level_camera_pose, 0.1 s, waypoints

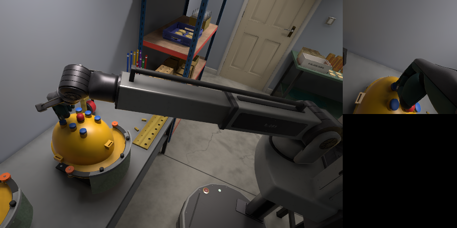R -283 488 471, -2 100 0, -75 -1 66, 0, tips 21 45 80, 18 50 119, 6 36 87, -9 32 78, -20 32 71. Base. Camera 782, 12 65 75, 98 -18 0
R429622368498600500425499566000t500500500i500500500m500500500r500500500l500500500 B500500500

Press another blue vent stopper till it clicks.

R429622368498600500425498566000i500501500l501500501 B500500499
